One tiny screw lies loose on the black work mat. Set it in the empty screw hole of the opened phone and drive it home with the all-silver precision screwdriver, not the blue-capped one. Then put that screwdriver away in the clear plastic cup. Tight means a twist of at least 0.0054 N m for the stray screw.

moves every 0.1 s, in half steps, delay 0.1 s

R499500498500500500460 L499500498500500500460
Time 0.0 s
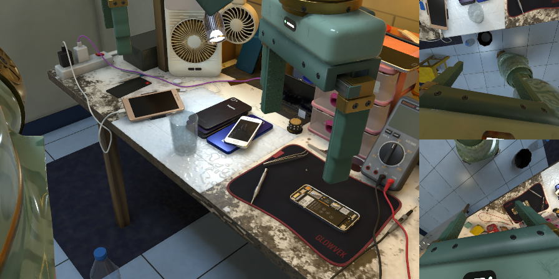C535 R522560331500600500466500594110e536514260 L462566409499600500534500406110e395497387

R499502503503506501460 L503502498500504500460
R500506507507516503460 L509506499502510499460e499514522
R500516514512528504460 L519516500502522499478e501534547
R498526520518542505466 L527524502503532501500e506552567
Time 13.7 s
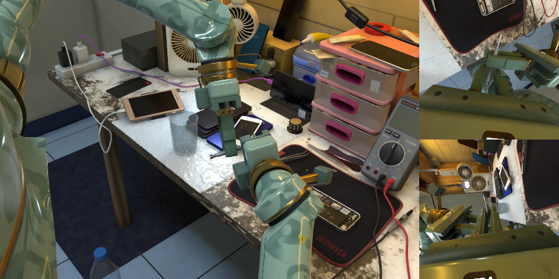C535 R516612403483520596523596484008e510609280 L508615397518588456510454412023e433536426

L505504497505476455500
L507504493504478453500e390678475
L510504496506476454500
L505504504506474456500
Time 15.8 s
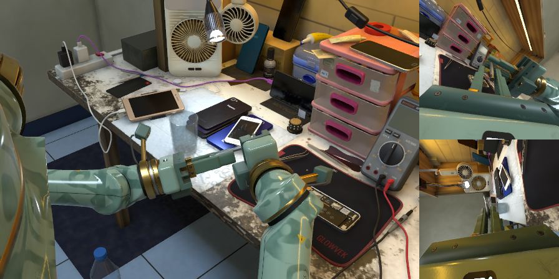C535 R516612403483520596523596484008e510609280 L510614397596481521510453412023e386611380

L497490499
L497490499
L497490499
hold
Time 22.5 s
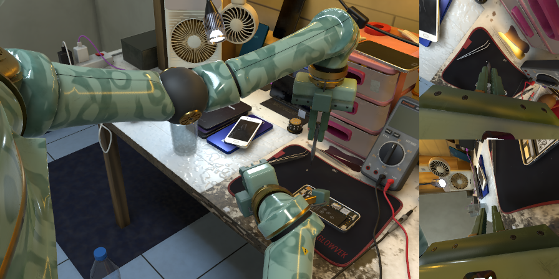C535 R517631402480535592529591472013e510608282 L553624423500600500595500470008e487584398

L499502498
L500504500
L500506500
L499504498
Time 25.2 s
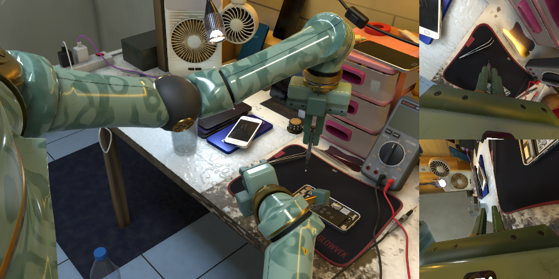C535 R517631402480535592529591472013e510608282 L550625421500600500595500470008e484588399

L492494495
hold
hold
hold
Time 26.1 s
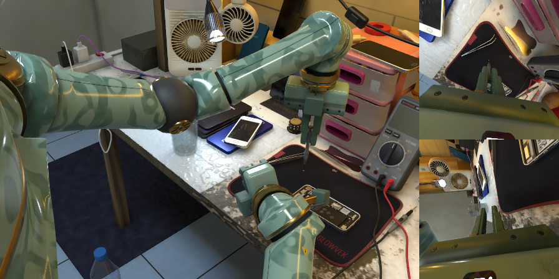C535 R517631402480535592529591472013e510608282 L549624420500600500595500470008e483590399

L479498478e472506523
L477498474e468502527
L477498472e468498527
L477500472e468494527
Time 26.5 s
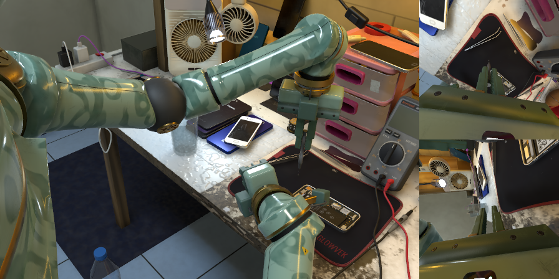C535 R517631402480535592529591472013e510608282 L545624416500600501595500470008e477591403

L477498472e469490526
L476498473e472486527
L476498473e473486524
L477498472e477492519
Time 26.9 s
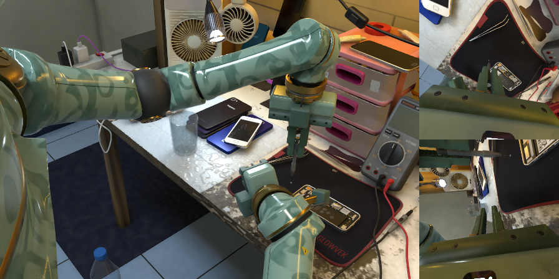C535 R517631402480535592529591472013e510608282 L540624409500600500595500470008e471589409

L476498470500498500500
L476498470
L480498475
L484498482
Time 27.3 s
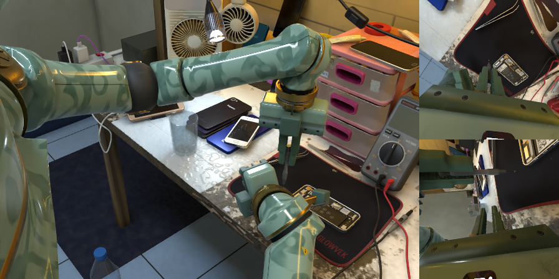C535 R517631402480535592529591472013e510608282 L535624403500600501596500471008e466588413

L490500488
L493498493
hold
hold
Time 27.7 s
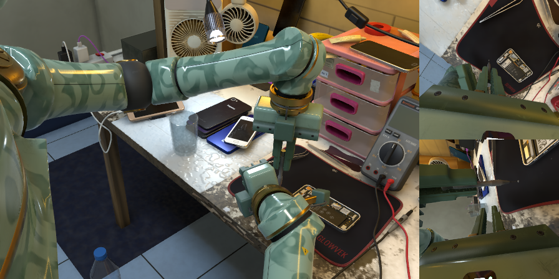C535 R517631402480535592529591472013e510608282 L532624400500600500596500471008e464588414

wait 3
L499500498
L499502498
L498502497
L498502497
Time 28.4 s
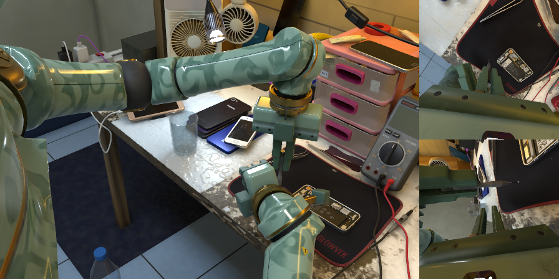C535 R517631402480535592529591472013e510608282 L532624400500600500596500471008e464588414

L498502497
L498502497
L496502498
L497502499
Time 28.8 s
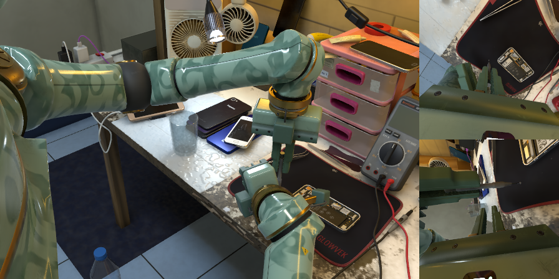C535 R517631402480535592529591472013e510608282 L532625399500600500596500471008e464589414

L500498500
hold
hold
hold
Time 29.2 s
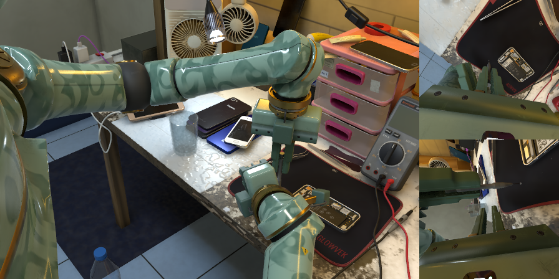C535 R517631402480535592529591472013e510608282 L532625399500600500596500471008e464588414

hold
hold
hold
hold
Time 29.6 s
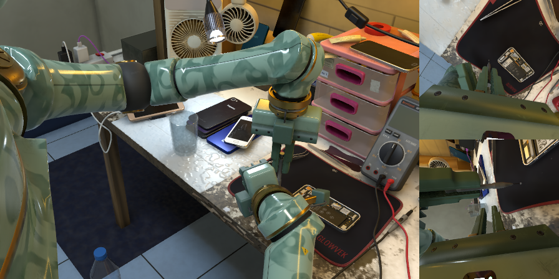C535 R517631402480535592529591472013e510608282 L532625399500600500596500471008e464588414

hold
L497500499
L496500498
L498502497
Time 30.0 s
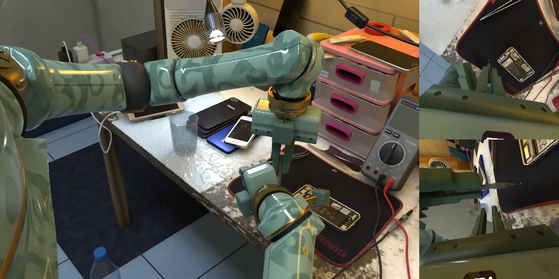C535 R517631402480535592529591472013e510608282 L531625399500600500596500471008e464588414

L497500495
L497500495
L497498495
L497496495
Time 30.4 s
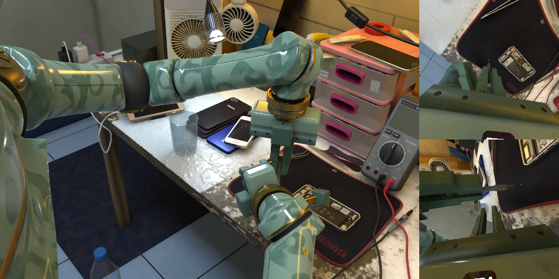C535 R517631402480535592529591472013e510608282 L531625398500600500596500471008e463589414

L498492497
L500490500
L503492505
L506496510
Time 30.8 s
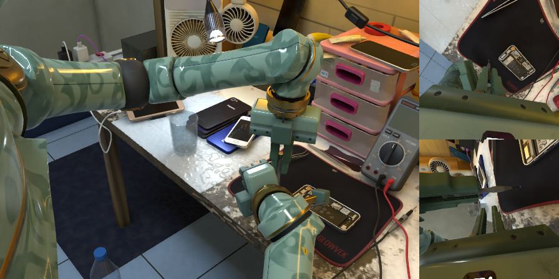C535 R517631402480535592529591472013e510608282 L531624398500600500596500471008e463588414

L506498510
L505498508
L503500505
hold
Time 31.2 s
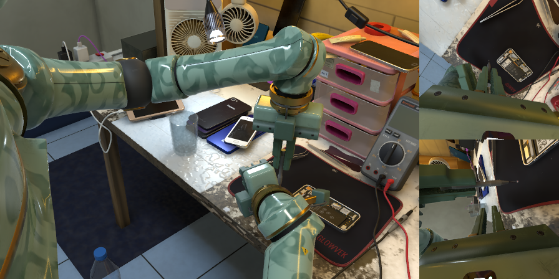C535 R517631402480535592529591472013e510608282 L532624400500600500596500471008e464587414

hold
hold
L500498500500544500500
L502498499500590500500
L501498497500604500500e503508493
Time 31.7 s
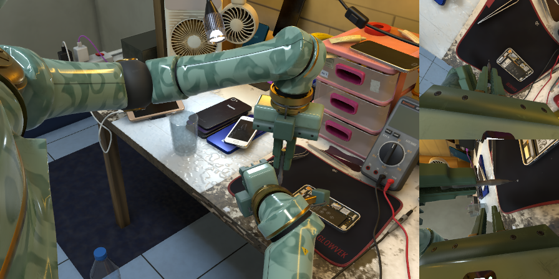C535 R517631402480535592529591472013e510608282 L533624400500600500591500458008e465588414

L501498497500596500500e500498500
L499498498500560500500
L500500500500522500500
hold
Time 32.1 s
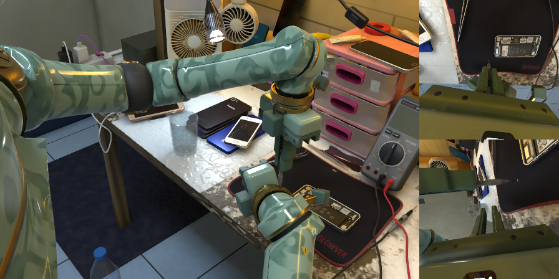C535 R517631402480535592529591472013e510608282 L533624400500600500547500412008e465589413

L499498498
hold
hold
L497502499
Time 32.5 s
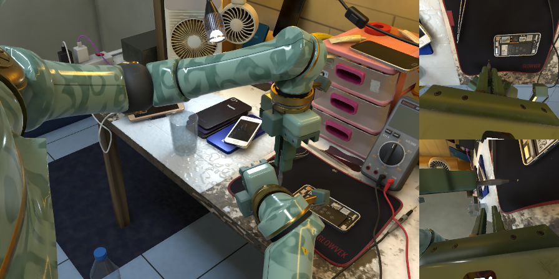C535 R517631402480535592529591472013e510608282 L533624400500600500545500411008e465589413

L497504499
L497504499
L497502499
L496502498
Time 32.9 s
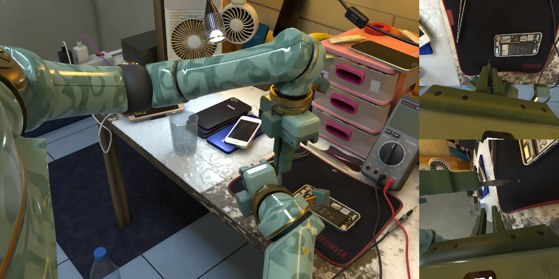C535 R517631402480535592529591472013e510608282 L533625400500600500545500411008e464589413

L496502498
L496502498
L496500498
L494500499
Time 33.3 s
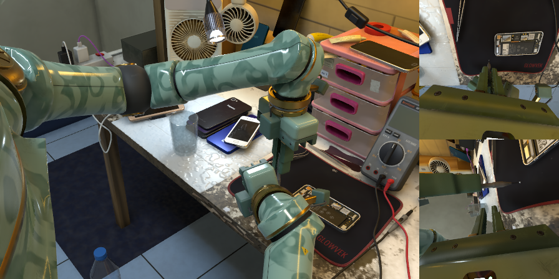C535 R517631402480535592529591472013e510608282 L532625400500600500545500411008e464590413

L494500499
hold
L496498498
hold
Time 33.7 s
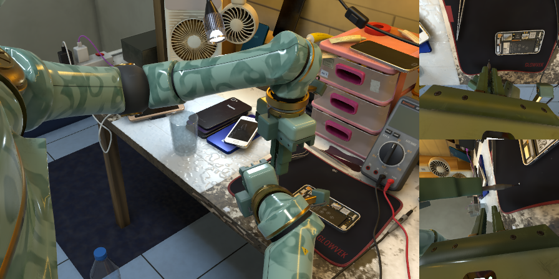C535 R517631402480535592529591472013e510608282 L531625399500600500545500411008e463590413

hold
hold
hold
L500498500
